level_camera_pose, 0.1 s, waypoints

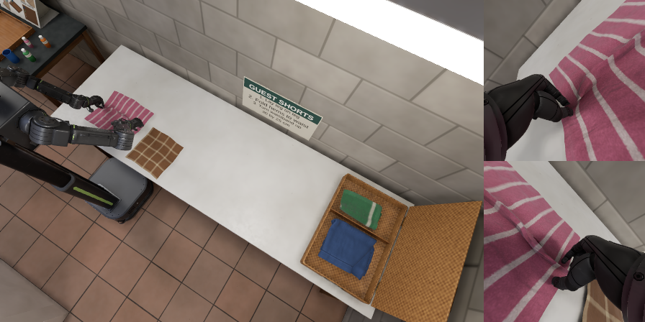R -636 1570 804, 0 100 0, 50 0 87, 19, tips 12 16 105, 12 59 105, 6 36 62, -8 34 55, -18 33 50. L -896 1570 954, 0 100 0, -50 0 -87, 0, tips 12 -31 105, 14 -42 105, 5 -37 53, -8 -36 47, -18 -35 43. Base. Camera 1583, 3 94 34, 100 -3 0
R341893451500600500550500587019t500500500i500500500m500500500r500500500l500500500 L276892488500600500450500413000t500500500i500500500m500500500r500500500l500500500 B500500500

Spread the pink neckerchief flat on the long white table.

R341893451500600500550500587008t500508500i500494500m500500501 L276893488500600500450500413000t505465480i507533478
